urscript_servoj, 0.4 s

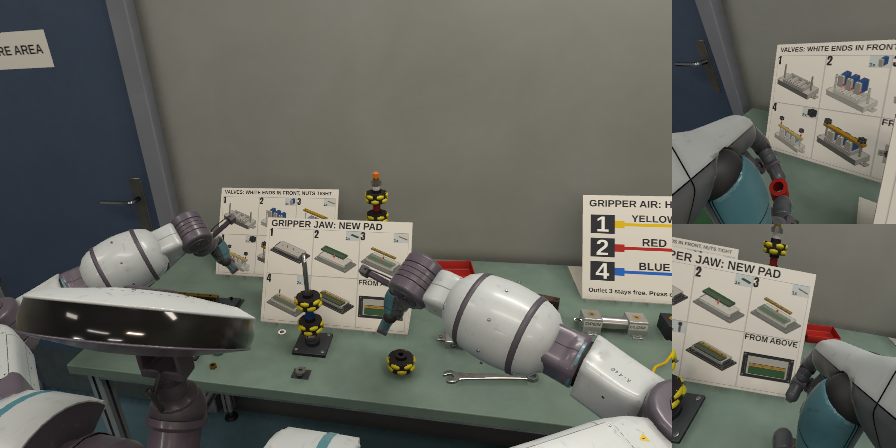R joints 127 67 -81 128 -115 69 -97, 687 -197 132, 8 35 -93, 98 -19 1, 20, tips 24 30 133, 25 87 135, 9 54 93. L joints 118 55 -72 103 51 -80 97, 878 289 135, 29 -30 -91, -74 -68 -1, 7, tips 24 -38 132, 27 -75 135, 9 -56 79. Torso joints 298. Base. Camera -213 -333 798, 88 24 -41, 23 -97 -6
servoj([2.2202, 1.1749, -1.4177, 2.2371, -1.9996, 1.2094, -1.6881]) # right
rq_move(211) # right
set_thumb([0.024, 0.030, 0.133]) # right
set_index([0.025, 0.087, 0.135]) # right
set_middle([0.009, 0.054, 0.093]) # right
servoj([2.0674, 0.9595, -1.2568, 1.7972, 0.8874, -1.4034, 1.6933]) # left
rq_move(241) # left
set_thumb([0.024, -0.038, 0.132]) # left
set_index([0.027, -0.075, 0.135]) # left
set_middle([0.009, -0.056, 0.079]) # left
set_torso([0.298])
set_base([0.000, 0.000, 0.0000])

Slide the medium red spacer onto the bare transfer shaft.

servoj([2.1275, 1.2985, -1.4485, 2.2656, -2.0721, 1.1100, -1.7337]) # right
set_thumb([0.024, 0.029, 0.133]) # right
set_index([0.025, 0.086, 0.135]) # right
servoj([2.1104, 0.9293, -1.2109, 1.9022, 0.9959, -1.4385, 1.6146]) # left
rq_move(255) # left
set_thumb([0.025, -0.047, 0.130]) # left
set_index([0.028, -0.067, 0.132]) # left
